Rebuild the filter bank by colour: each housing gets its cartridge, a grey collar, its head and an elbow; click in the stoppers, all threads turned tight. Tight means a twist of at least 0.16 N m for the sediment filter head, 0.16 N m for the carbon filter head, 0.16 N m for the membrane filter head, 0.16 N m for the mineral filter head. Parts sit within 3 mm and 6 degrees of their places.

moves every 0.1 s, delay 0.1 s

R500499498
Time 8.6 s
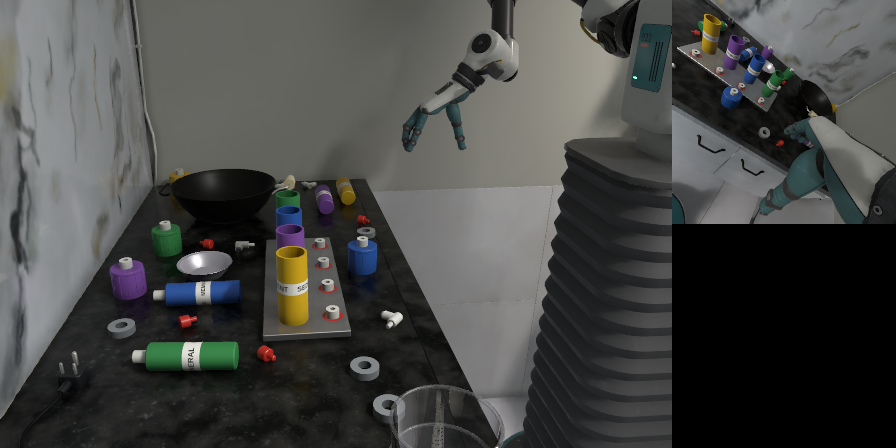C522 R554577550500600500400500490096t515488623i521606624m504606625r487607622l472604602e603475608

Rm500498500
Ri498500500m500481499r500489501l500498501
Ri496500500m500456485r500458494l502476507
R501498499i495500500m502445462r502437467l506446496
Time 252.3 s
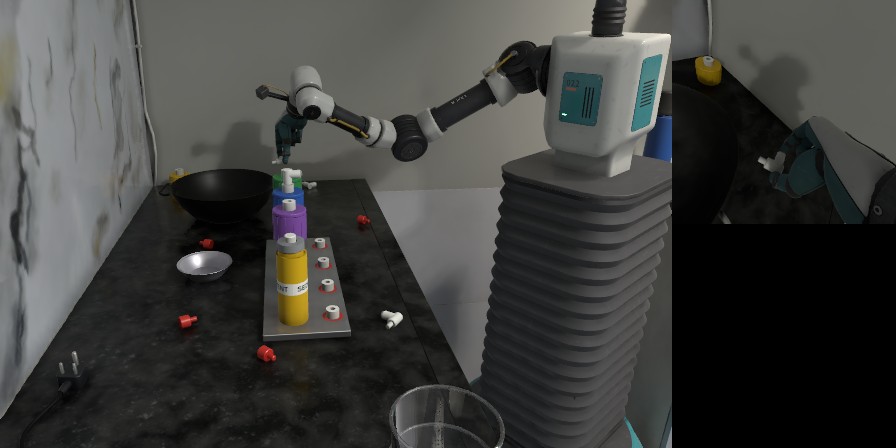C522 R463599609491599490459506591019t515522625i515567626m507545563r490541557l478542551e546588613

R505482473502471500500
R505483473502471500500
R504483473503471500500
R504483472503472502500
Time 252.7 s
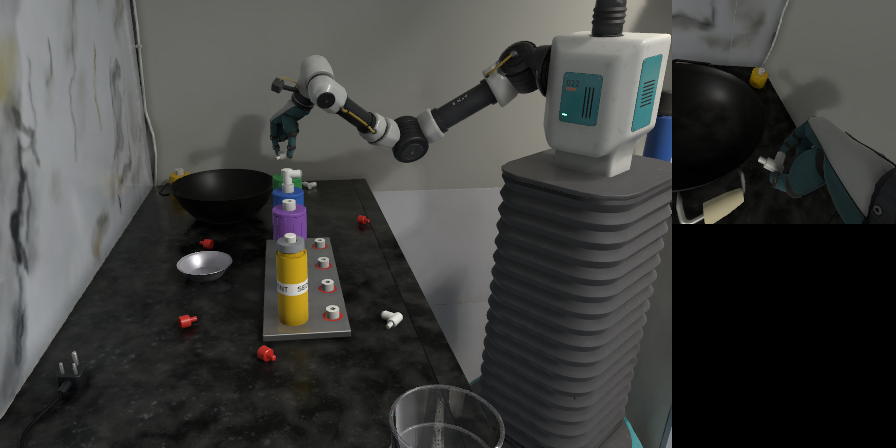C522 R465593598497599490427505569019t515522625i515568626m507545563r490543556l478542551e547588614

R505483471504472503500
R506484471505472504500
R506484471506472505500
R506484471506472505500
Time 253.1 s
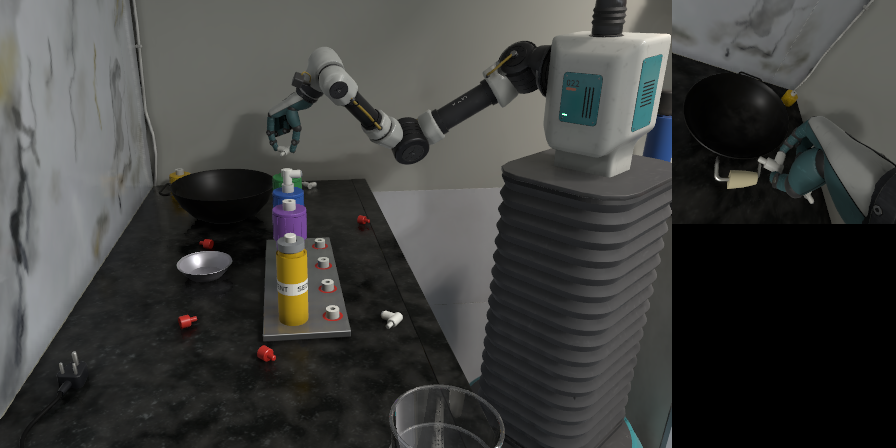C522 R467587587497600495407499536019t515522625i515568626m507545563r490543556l478542551e547589611

R506485471506473506500
R506485471506473507500
R507486471507473509500
R507486471508474510500
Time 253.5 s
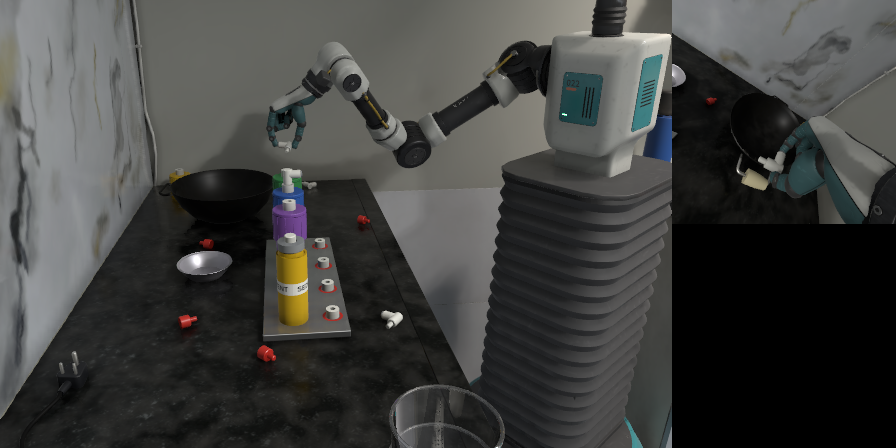C522 R468582576489599501401489498019t515522625i515568626m507545563r490543556l478542551e547591608

R507487471508475511500
R507486470508475512500
R508487471508476513500t501511497i501490497
R508488470508476514500t501509498i501492498
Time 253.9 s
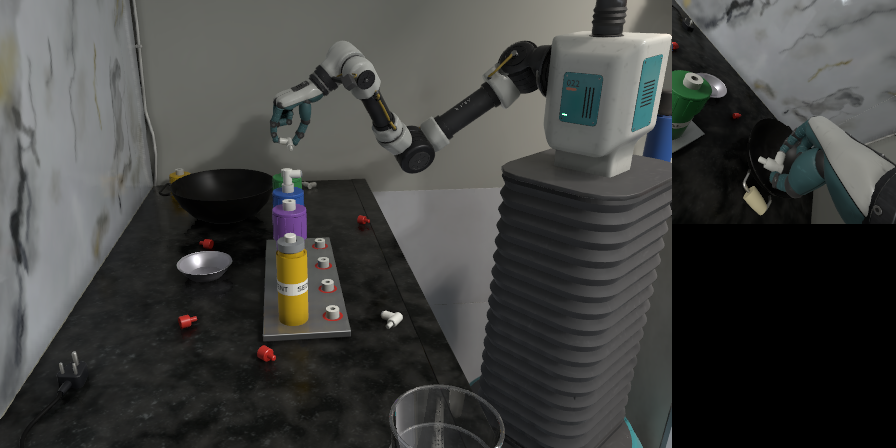C522 R470577564473596505410477462019t515522625i515568626m507545563r490543556l478542551e549593603

R508488470509477516500t501511498i501490498
R508489469509478517500t501509498i501492498
R508490470509479518500t501511498i501490498
R508490470509480519500t501513498i502488497
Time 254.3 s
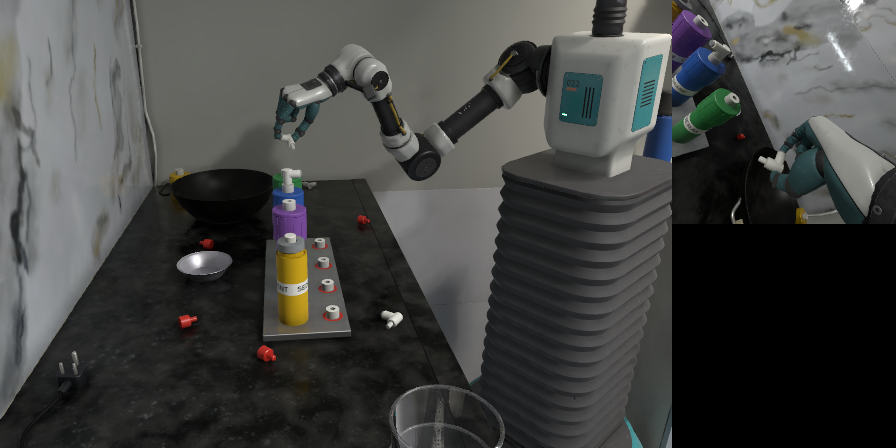C522 R472572553452588504433467433018t515523624i515568625m507545563r490543556l478542551e552597598

R508491470509481520500t501515497i502486496
R508492470508483521500t501516496i502484495
R508493470508484522500t501518496i502482495
R508494470508485523500t502519495
